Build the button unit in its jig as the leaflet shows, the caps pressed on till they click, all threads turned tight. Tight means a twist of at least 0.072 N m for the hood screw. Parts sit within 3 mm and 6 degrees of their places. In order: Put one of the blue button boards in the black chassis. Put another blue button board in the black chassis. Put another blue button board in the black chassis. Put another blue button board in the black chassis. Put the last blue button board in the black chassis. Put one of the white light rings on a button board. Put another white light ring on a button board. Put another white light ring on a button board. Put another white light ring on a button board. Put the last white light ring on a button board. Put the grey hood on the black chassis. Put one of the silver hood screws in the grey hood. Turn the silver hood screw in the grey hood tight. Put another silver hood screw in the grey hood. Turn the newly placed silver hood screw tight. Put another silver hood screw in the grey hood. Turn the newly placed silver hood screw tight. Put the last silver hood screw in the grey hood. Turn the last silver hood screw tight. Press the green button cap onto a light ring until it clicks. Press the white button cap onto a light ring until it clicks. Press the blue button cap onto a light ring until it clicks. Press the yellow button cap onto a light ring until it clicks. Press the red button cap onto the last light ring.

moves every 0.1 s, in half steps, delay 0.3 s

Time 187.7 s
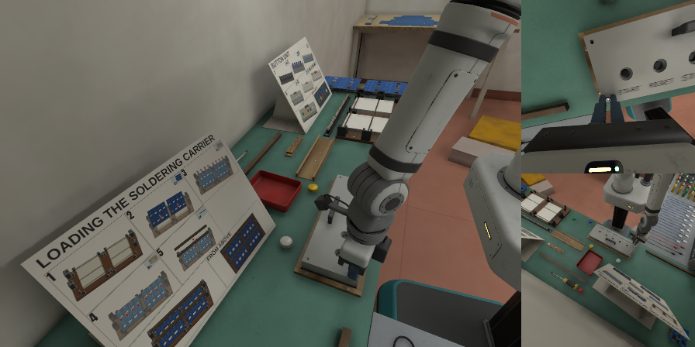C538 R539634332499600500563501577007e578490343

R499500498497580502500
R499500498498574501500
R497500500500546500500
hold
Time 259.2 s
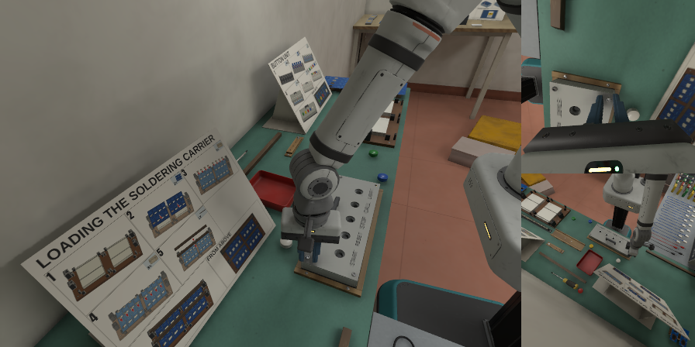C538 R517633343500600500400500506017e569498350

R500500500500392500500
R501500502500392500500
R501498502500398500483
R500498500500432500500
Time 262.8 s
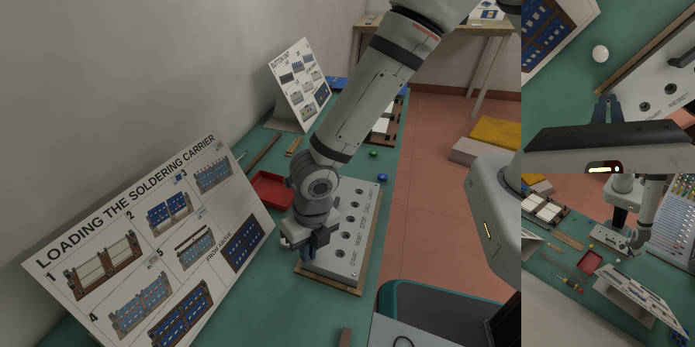C538 R517634343500600500594500535008e569498350

R500500497498610501500
R500500497498610501500
R500500497498602501510
R499500498500568500509
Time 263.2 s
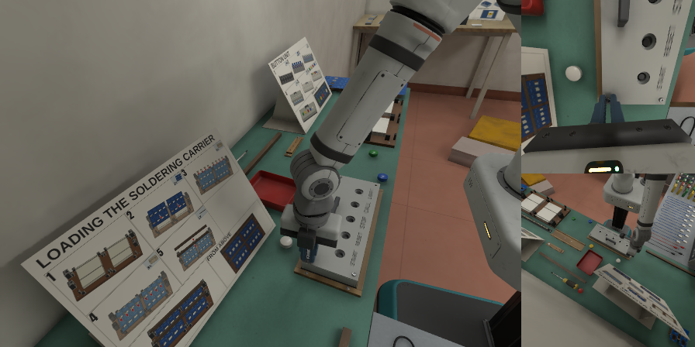C538 R517634343500600501589500455008e569498350

R499500498500532500500
hold
R502500499500502500500
hold
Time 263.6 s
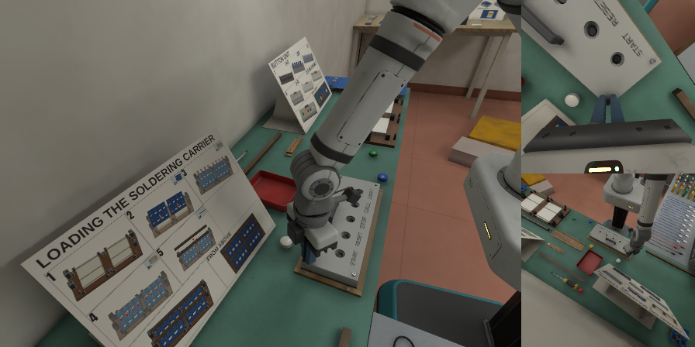C538 R517634343500600501539501408012e569498350

hold
R501498502
hold
hold
hold
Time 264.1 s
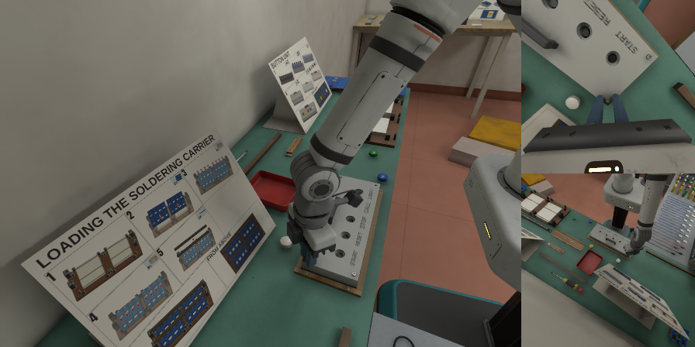C538 R517634342500600501535501406017e569498350

R500500500500454500500
R500500500500408500500
R500500500500392500500
R500500500500390500500
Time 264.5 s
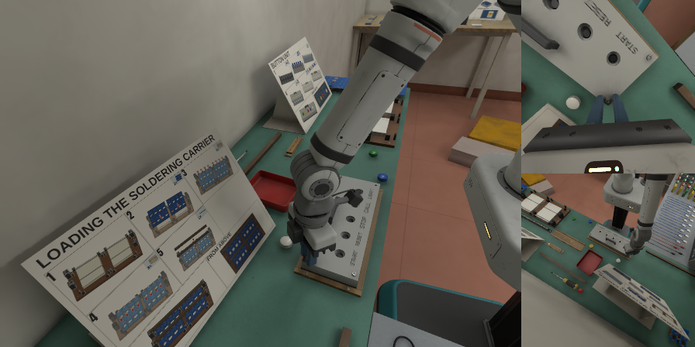C538 R517634343500600501539501408017e569498350

R500500500500390500500
R500500500500390500500
R500500500500390500500
R500498500502390499500
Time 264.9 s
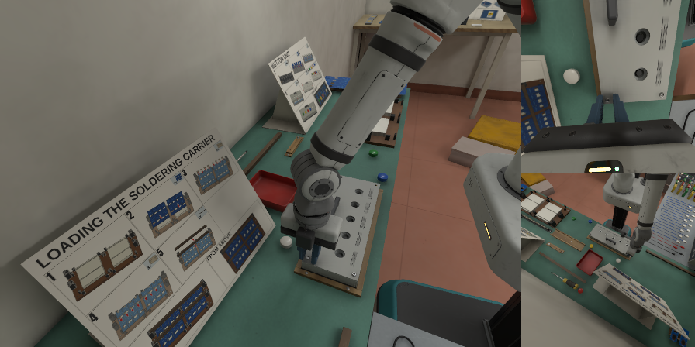C538 R517634343500600500594500465017e569498350

R500498500502392499500
R500500500500392500500
R500500500500390500500
R500500500500390500500
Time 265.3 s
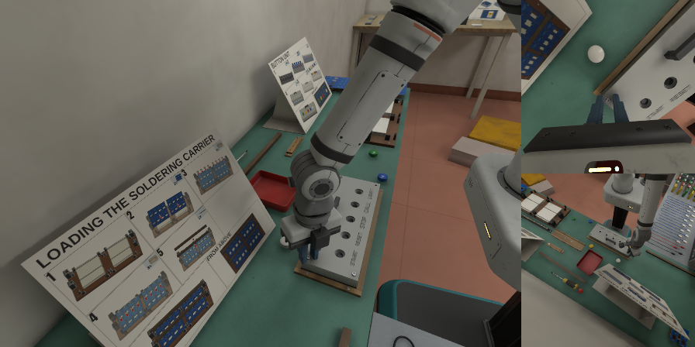C538 R517634343500600501589500546017e569498350

R500500500500390500500
R500500500502390499500
R500500500502390499500
R500500500500390500500
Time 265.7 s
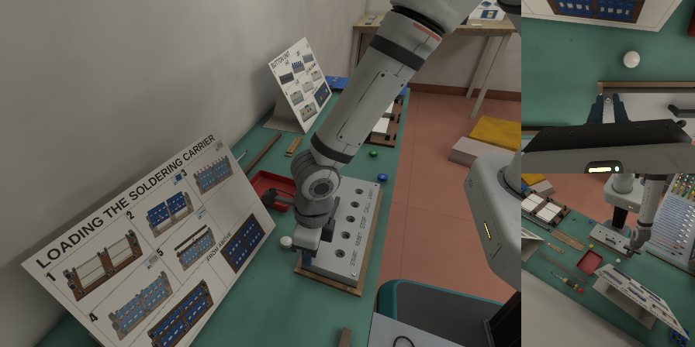C538 R517634343500600500526500597017e569498350

R501498502500390500500
R501498502500390500500
R500500500500390500500
R500500500500392500500
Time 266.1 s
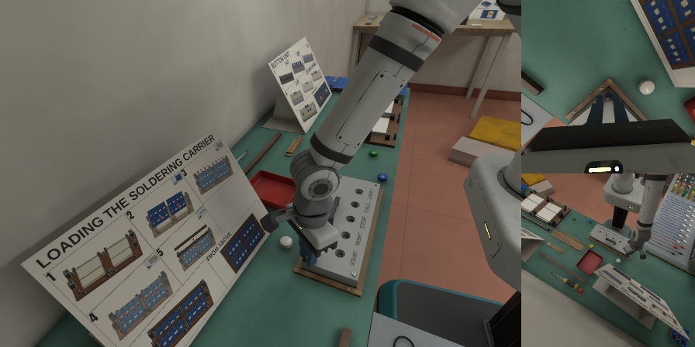C538 R517634343500600500446500584017e569498350

R500500500500392500500
R500500500501390502500
R500500500501390502500
R502498499500390500500
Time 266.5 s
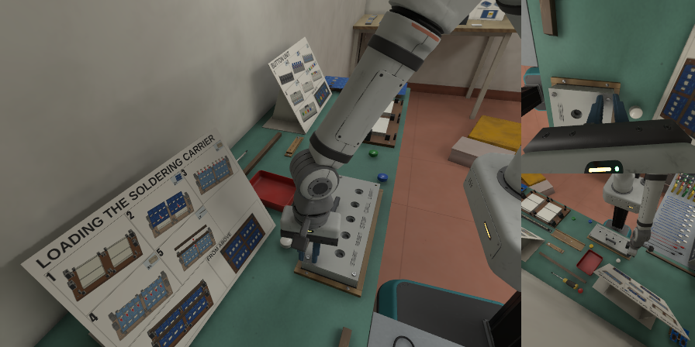C538 R517634343500600500401500517017e569498350

R500498500502390499500
R500500500500390500500
R500500500500390500500
R500500500500398500483
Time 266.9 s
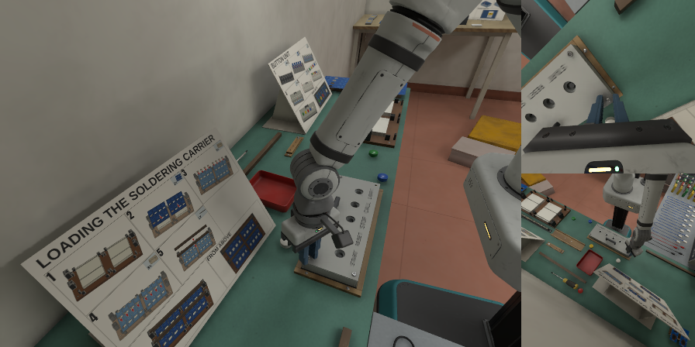C538 R517634343500600500421500438017e569498350

R500500500500432500500
R500500500500468500500
hold
R500498500500498500500
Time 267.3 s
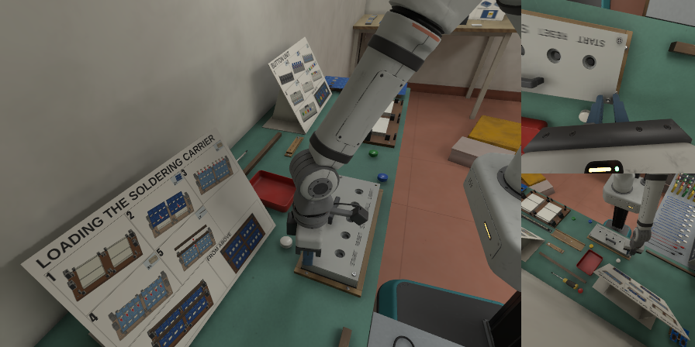C538 R517634343500600500486500401017e569498350

hold
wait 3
R500500500500546500500
R500500500500592500500
R500500500500608500500
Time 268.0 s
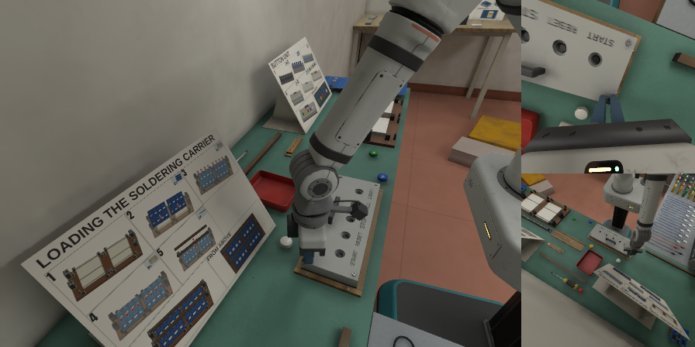C538 R517634343500600500495500400008e569498350

R500500500500610500500
R500500500500610500500
R500500500500610500500
R500500500500610500500
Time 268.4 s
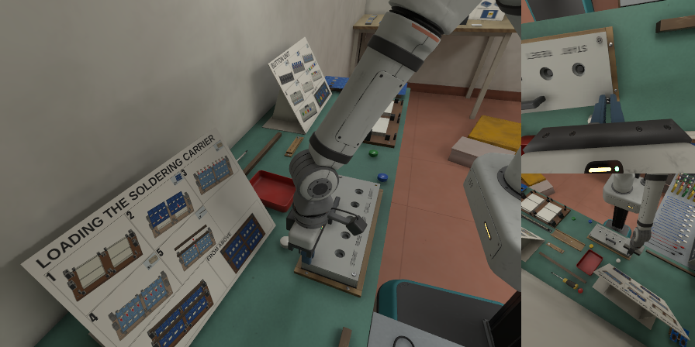C538 R517634343500600500444500417008e569498350

R500500500500610500500
R500500500500610500500
R502500499500610500500
R502500499500610500500
